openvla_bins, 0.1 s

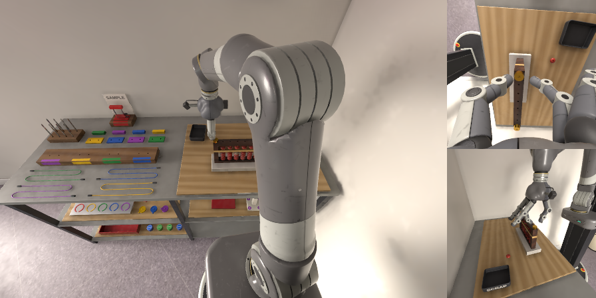R -49 -78 758, 0 65 76, -3 -76 65, 34, tips 0 -30 176, 30 122 160, 0 27 178, -30 122 159. Base. Camera 774, 0 -65 -76

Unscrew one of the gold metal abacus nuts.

131 129 127 128 130 130 57 128 128 128 128 128 128 128 128 128 128 128 128 130 128 129
